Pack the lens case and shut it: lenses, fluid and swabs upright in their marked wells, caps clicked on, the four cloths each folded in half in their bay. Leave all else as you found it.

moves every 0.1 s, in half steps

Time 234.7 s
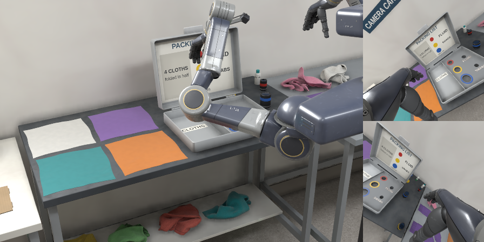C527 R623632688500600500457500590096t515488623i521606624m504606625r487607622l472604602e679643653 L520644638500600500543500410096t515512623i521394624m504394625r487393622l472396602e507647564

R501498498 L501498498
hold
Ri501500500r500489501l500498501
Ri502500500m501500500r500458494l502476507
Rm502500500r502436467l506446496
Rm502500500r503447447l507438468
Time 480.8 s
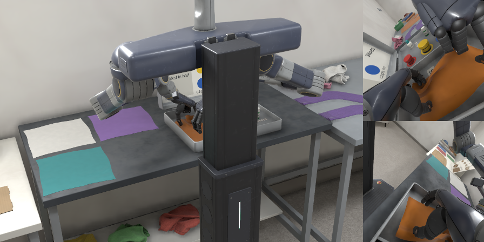C527 R519718662501600500409501458062t515508624i524585626m506585626r490541566l479539559e613669649 L499727695499600499410499457044t516479623i524420625m506419624r490460564l479461558e429673625

L504502500498498504500t501487498i499510499m500509499r500500497l501500497
L504502500t500491498i500509499m500507499
L504502500501500503500i500507500m500506500r500500497
L504502500t500496500i500505500m500505500r500500497l500500498
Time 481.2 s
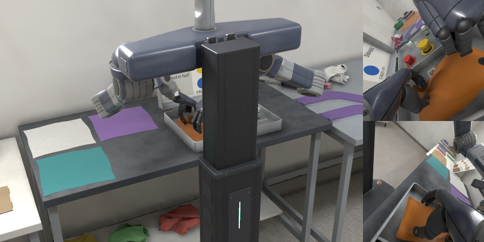C527 R519718662501600500409501458062t515508624i524585626m506585626r490541566l479539559e613669649 L500728696498600499410498457020t516465621i523431624m506429623r490460561l480461555e431672626

L504502500499500502500t500501501l500500498
L503502499t500503502m500501501
Lt499505502i501499501m500499501r500500501l500500501
L501502498t499509502i501496501m500497501r500500502l500500503
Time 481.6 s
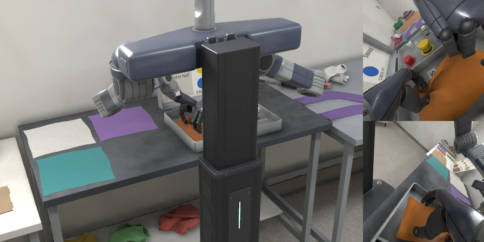C527 R519718662501600500409501458062t515508624i524585626m506585626r490541566l479539559e613669649 L501728696497600498410497457019t516467622i523434624m506432624r491460559l479461553e431672626

Lt499511502i501494501m500496501r499499505l500501504
Lr499500504l500499504
Li500494501m500497502r500500504l500499503
Li500495501m500497502r500500502l500499503
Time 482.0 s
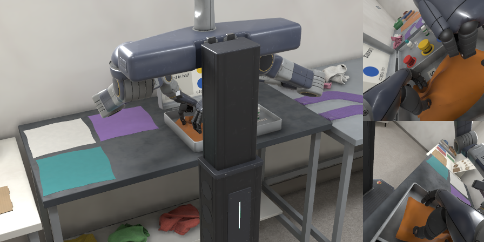C527 R519718662501600500409501458062t515508624i524585626m506585626r490541566l479539559e613669649 L501727696497600498410497457032t515477624i523431625m506430624r490460564l479461558e431672627

Lt500501500i500495501r500500502
Li501495501
Lm500497501
L499504497500500500500m500496501
L499504497501500498500
hold
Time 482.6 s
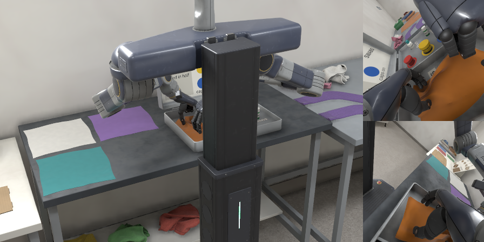C527 R519718662501600500409501458062t515508624i524585626m506585626r490541566l479539559e613669649 L501727696498600499410498457035t515478624i524427625m506428625r490460566l478461560e431672626

L501504498503502499500
L501504498503502497500i500498501
L499502497502500496500i500499501m500498501
L500502496
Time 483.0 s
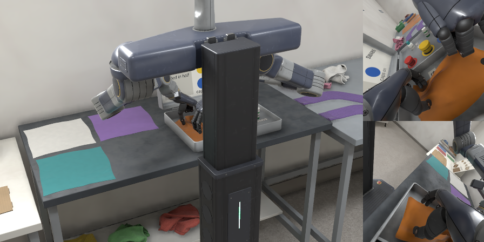C527 R519718662501600500409501458062t515508624i524585626m506585626r490541566l479539559e613669649 L501727696501600501410501457036t515478624i524426626m506427626r490460566l478461560e431673625

hold
Lt500501500m500500501
Li500500499
hold
L499504497i500501499
Lm501500500
Lt501500500i500501500m500500499
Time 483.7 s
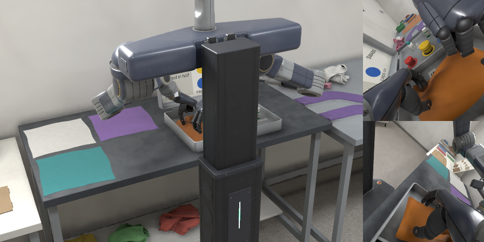C527 R519718662501600500409501458062t515508624i524585626m506585626r490541566l479539559e613669649 L501727697501600501410501457036t515478624i524428625m507427625r490460566l478461560e431673625

L500506496t501503500i500498500m500498500
L498506495i500498500m499497500
L496504494t501506500i500496500m500495500
L494504493t501506500m500494500
L493506495t501508500i500496500m500493500
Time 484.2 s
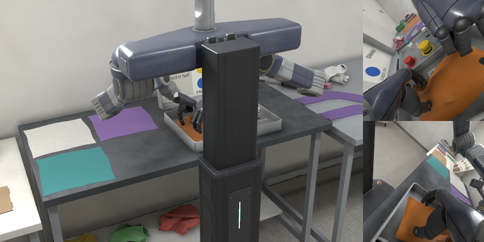C527 R519718662501600500409501458062t515508624i524585626m506585626r490541566l479539559e613669649 L501727696500600501410501457042t515481624i524424625m506423625r490460566l478461560e430673625

L492506494t500509500i500496500m500494500
L492504494t500510500i500495500m500493500
L493504495t500511501i500495501m500493501
L493506495t500511500i500493500m500493500
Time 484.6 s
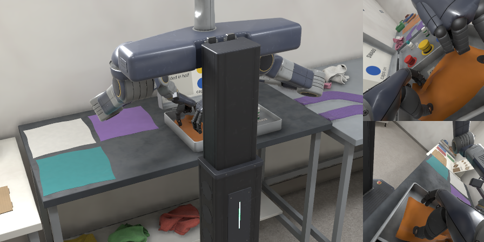C527 R519718662501600500409501458062t515508624i524585626m506585626r490541566l479539559e613669649 L500727696501600501410501457055t515489624i524420626m506417625r490460566l478461560e430673624

L494506493t500510501i500493500m500494501
L494506493
Li500498500
Lt500495500i500503500m500501500l500500499
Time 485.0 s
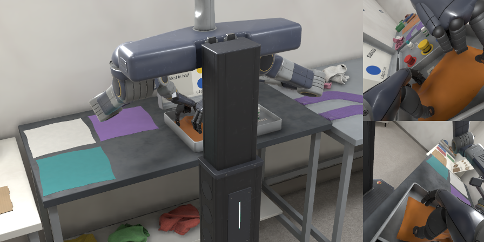C527 R519718662501600500409501458062t515508624i524585626m506585626r490541566l479539559e613669649 L499727695500600501410501457066t515494625i524414625m506413625r490460566l478461560e429674624

Lt501485499i499507500m500506499r500500497l500500498
Lt501478498i499510500m500509499l501500497
Lr500500497
Lt501486498i500507499m500508499r500500497l501499497
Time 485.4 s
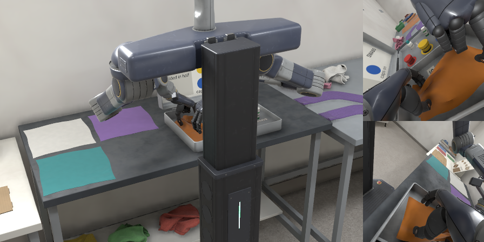C527 R519718662501600500409501458062t515508624i524585626m506585626r490541566l479539559e613669649 L499727695500600501410500457039t515476623i523423625m506421624r490460563l479460557e429674624

Lt501494499i500506499m500506499r500500497
Lt500498500i500506500m500505500l500500498
Lt500501501i500503500r500499497l500500498
Lt500502501l500500498
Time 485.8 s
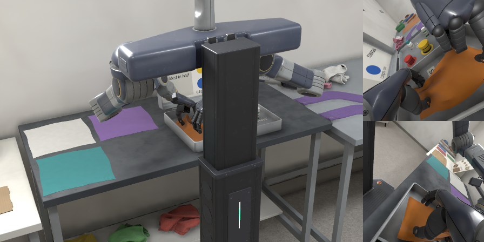C527 R519718662501600500409501458062t515508624i524585626m506585626r490541566l479539559e613669649 L499728695501600501410501457030t515473623i523428625m506426624r490460559l479460554e429674623

Lt500503501i501501500r500499499
Lm500501501r500499501l500500501
L497502497t500504501r500500502
L497500497r500500503l500500502
L497496497l501501502
L499490497497500501500r500500503l501501502
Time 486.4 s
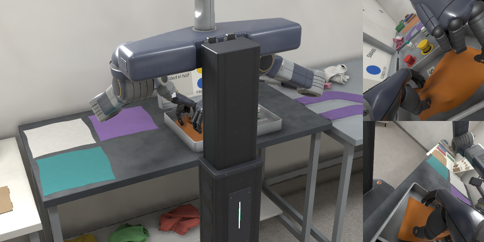C527 R519718662501600500409501458062t515508624i524585626m506585626r490541566l479539559e613669649 L499727695500600501410501457033t515476624i524429625m506427625r490459561l478460555e429674623

L500482500
L501480498t500505501i500496501m500497500r500500502l500500502
L501480498t500507500i500494500m500495500r500500502l500500502
L500480500t500509500i500493500m500494500
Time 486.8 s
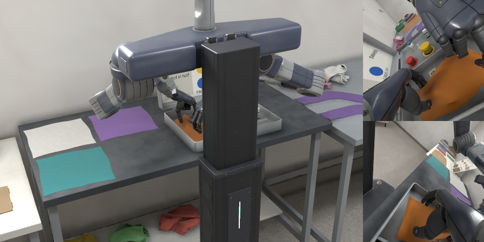C527 R519718662501600500409501458062t515508624i524585626m506585626r490541566l479539559e613669649 L499724695500600499410500457040t515480624i524426625m506425625r490459564l479461558e429672624

L503480499t500504500i500498500m500498500r500500502l500500502
L504482500t500501500
L504482502t500497500i500501500r500501501
L504484502t500491499i499503499m500503499r500500499l500500499
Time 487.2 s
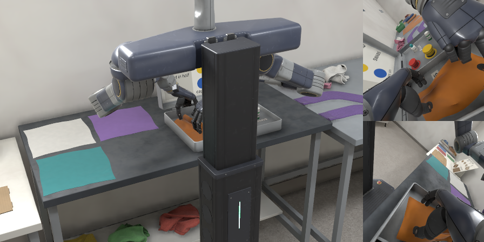C527 R519718662501600500409501458062t515508624i524585626m506585626r490541566l479539559e613669649 L499720696500600499410500457045t515483624i524423625m506423625r490459566l478461560e429670626

L504486500t500499500i500501500m500501500r500501500l501500500
L503490499t500494500i500503500m500503500r500500499l500500499
L501494498t500501500i500500501m500500501r500500501l500500501
Lt500493499i500503500m500503499r500500499l500500499
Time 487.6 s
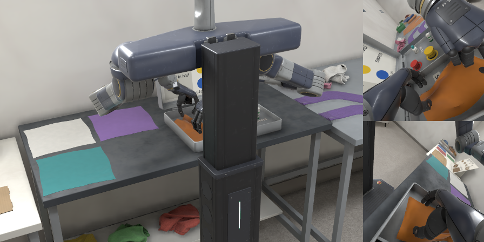C527 R519718662501600500409501458062t515508624i524585626m506585626r490541566l479539559e613669649 L500718696500600499410500457038t515478624i524426625m506425625r490460565l479461559e429670627

L499498497t500503500i500500501m500501500r500500501l500500501
Li500500499
Li500499500
L496498498t500499500i500502499
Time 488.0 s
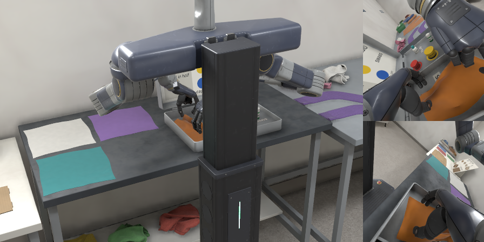C527 R519718662501600500409501458062t515508624i524585626m506585626r490541566l479539559e613669649 L500718696500600499410500457039t515480624i524426625m506426625r490460566l478461560e429669627

L492500499501500498500t500493500i500505500m500503500r500500499l501500499
L487502499502500496500t500496500m500505500r499500500l501500500
L482502497504500495500t500497500i500501500m500503500l500500499
L479504498505500493500t500501500i500501500l500500501
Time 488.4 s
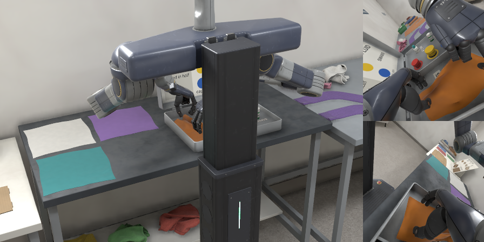C527 R519718662501600500409501458062t515508624i524585626m506585626r490541566l479539559e613669649 L497718697503600501410503457031t515475624i524430625m506430625r490460566l479461559e427671625

L479506498504500491500t500497500i500504500m500504500l500501500
L481508499504500491500i500504500m500505500l501500500
L486508498506500492500i500504500m500505500
L488510497506500492500t500497500i500504500m500505500e492512483
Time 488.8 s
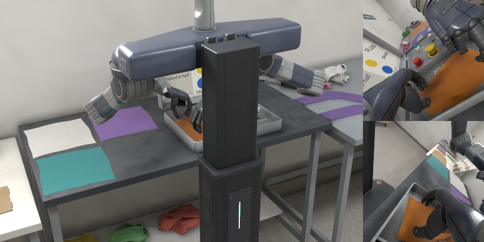C527 R519718662501600500409501458062t515508624i524585626m506585626r490541566l479539559e613669649 L494720697510599505410511458023t515473624i524434625m506435625r490460566l479461560e425675620

L493512497503500493500t500497500i500504500m500505500
L497514497502500496500t500497500i500504500
L499514497t499497500i500503500
L499514497t499497500m500501500
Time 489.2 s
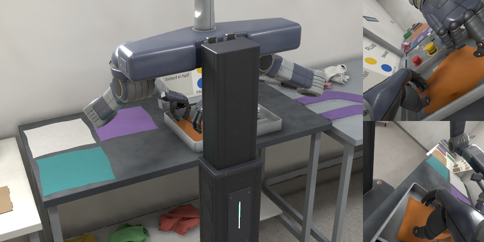C527 R519718662501600500409501458062t515508624i524585626m506585626r490541566l479539559e613669649 L493723697512599506410514458016t515469624i524439625m506439625r490460566l479461560e425677618

L501514498t500499500m500502500
L501512498t501494498i499503499m500504498r500500498l500500499
L499508497t501500500i500499500m500501500r501500500l499500500
L499504497t500494499i500502500m500502499r500500499l500500499
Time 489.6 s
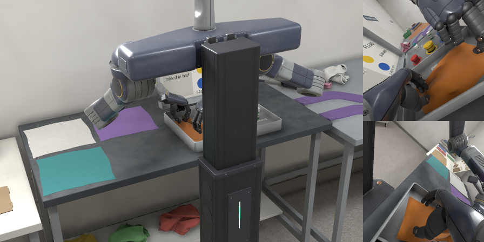C527 R519718662501600500409501458062t515508624i524585626m506585626r490541566l479539559e613669649 L494726697512599506410514458010t516466623i523440625m506442624r490460565l478461559e426678618

Lt501490497i500505498m500504498r500500497l501500497
Lt501485495i499508498m500506497
Lt501490496i499506498m500505498r500500497
Lt500497499i500501500m500502500r500500497l501499498
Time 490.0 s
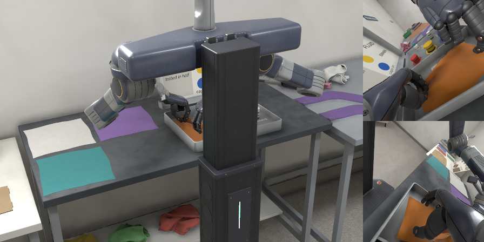C527 R519718662501600500409501458062t515508624i524585626m506585626r490541566l479539559e613669649 L494726697512599506410514458000t516455620i523445624m506447622r490460562l479461556e426678618

Lt500501501m500500501l501499498
Lt500505503i500499501m500498502r500500497l500500498
L499500497t499506503r500499497l500500498
L499502497r500499499l500499499
Lr500498500l500499500
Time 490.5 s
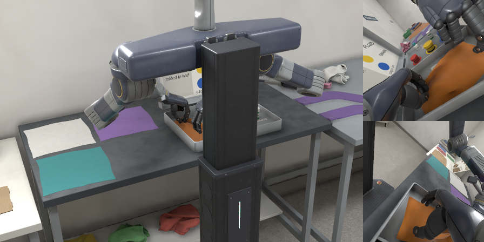C527 R519718662501600500409501458062t515508624i524585626m506585626r490541566l479539559e613669649 L493727697512599506410514458001t515461623i523444625m506445624r490460559l479460553e426678618

Lt500502500r500499502l500500502
L500502496t500502501r500500502
L502502496
L503496499t500503501i501498501m500497501r500500502l500500502
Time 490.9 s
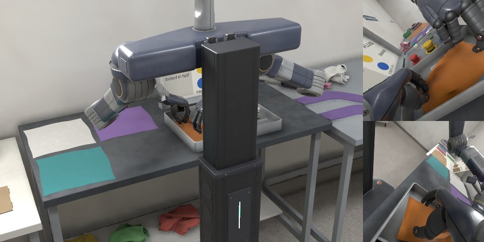C527 R519718662501600500409501458062t515508624i524585626m506585626r490541566l479539559e613669649 L494727697512599506410514458003t515463624i523444625m506445624r490459561l478460555e426678618

L503494499t500506501i501494501m500493501r500501503
L504496500t500509501i501491501m500490501r500502503l500500503
L504496500t500505500i500495500m500494500r500501503
L504496502t500507500i500493500m500493500
